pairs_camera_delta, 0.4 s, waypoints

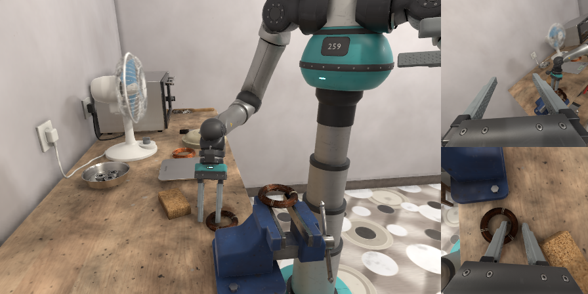R -29 182 718, -4 99 -14, -99 -2 13, 34. L 236 -120 331, -94 -4 35, 34 7 94, 80. Camera 447, -2 -93 -37

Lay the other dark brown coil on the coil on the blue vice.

R: position x=+0 y=+0 z=+0 grip=-33
